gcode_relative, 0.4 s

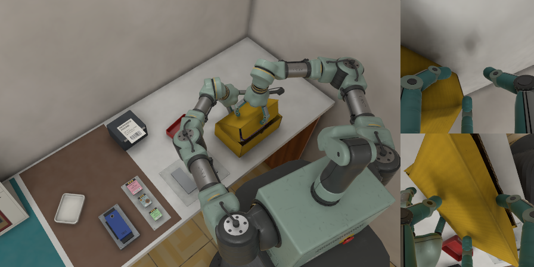R 499 -142 139, 8 1 -100, -69 73 -4, 92, tips 0 -52 147, 49 28 146, -46 26 147. L 627 -166 61, 14 -63 -77, 98 22 0, 58, tips 0 37 147, 32 -18 146, -32 -19 146. Base. Camera -135 411 1195, 50 -26 -83, -45 -89 0

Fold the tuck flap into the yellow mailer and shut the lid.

T1 G91 G1 X-14.4 Y-3.8 Z-16.9 A2.2 B-8.4 C-0.1 S77.5
T1 M100 (index) -2.1 -0.9 -0.5
T1 M100 (middle) 1.1 0.0 -0.2
T2 G91 G1 X0.1 Y0.4 Z1.1 A0.0 B-0.3 C0.0 S57.7
